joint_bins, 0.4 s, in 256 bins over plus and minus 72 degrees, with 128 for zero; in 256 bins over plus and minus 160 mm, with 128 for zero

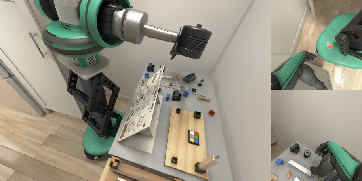R joints 75 70 -93 92 -69 38 161, 495 -285 1018, -11 23 -97, 86 50 2, 46, tips 15 16 124, 21 77 126, 4 77 125, -13 78 122, -28 80 109. L joints 0 8 -5 20 33 -26 -38, 70 270 516, -64 5 -76, -74 23 64, 96, tips 15 12 123, 21 -106 124, 4 -106 125, -13 -107 122, -28 -104 102. Torso joints 411. Base. Camera -311 -604 1484, 54 44 -72, 65 -76 3

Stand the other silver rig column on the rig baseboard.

110 116 129 110 139 115 108 123 128 128 128 128 128 128 128 128 128 128 128 128 128 128 128 128 128 128 128 128 128 128 255 128 128 128 128 128 128 128 128 128 128 128 128 128 128 128 128 128 128 128
